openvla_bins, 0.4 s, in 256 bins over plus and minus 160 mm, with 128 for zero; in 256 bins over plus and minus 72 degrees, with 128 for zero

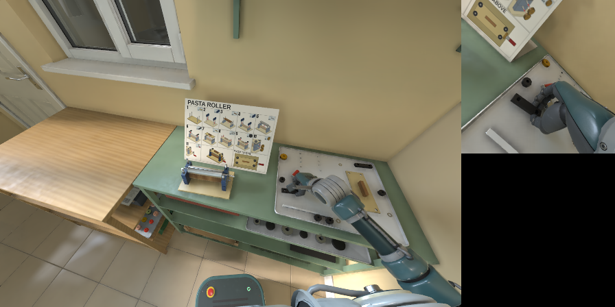R 285 161 662, 1 67 74, 8 -74 67, 13, tips 15 32 124, 24 61 125, 6 60 125, -10 40 62, -21 39 56. Base. Head -3 48. Camera 621, 0 -66 -75

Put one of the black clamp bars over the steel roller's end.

120 110 110 128 127 127 0 128 128 128 128 128 128 128 128 128 128 128 126 128 128 126 128 128 128 128 128
